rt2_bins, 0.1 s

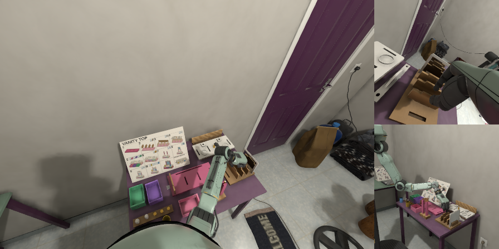R 437 -523 115, 0 -8 -100, -13 -99 8, 6, tips 20 38 149, 21 74 150, 8 52 90, -13 48 80. Base. Head -23 43. Camera 106 -34 955, 67 -29 -69, -40 -92 0

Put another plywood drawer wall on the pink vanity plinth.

0 128 128 128 128 128 128 242 128 128 128 128 128 128 128 128 128 128 128 128 128 128 128 128 128
